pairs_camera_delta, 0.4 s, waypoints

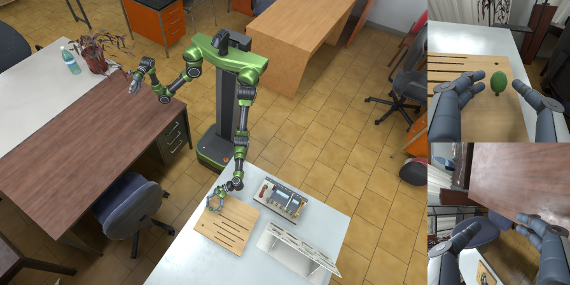R -573 -360 1715, -45 84 29, 11 -27 96, 60, tips 0 -39 145, 12 38 146, -12 38 146. L -14 433 1609, -51 85 -14, -84 -45 31, 46, tips 0 32 145, 12 -31 146, -12 -31 147. Base. Camera 2386, -1 -55 -84

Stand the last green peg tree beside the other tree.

R: position x=+0 y=+0 z=+0 grip=-1 thumb thumb_x=+0 thumb_y=+0 thumb_z=+0 index index_x=+0 index_y=+0 index_z=+0 middle middle_x=+0 middle_y=+0 middle_z=+0 | L: position x=-1 y=+1 z=+0 rotation rx=+0.2 ry=+0.3 rz=-0.2 grip=-8 thumb thumb_x=+0 thumb_y=-4 thumb_z=+0 index index_x=+0 index_y=+4 index_z=+0 middle middle_x=+0 middle_y=+5 middle_z=-1 | base forward=-1 left=+0 turn_left=+0.0
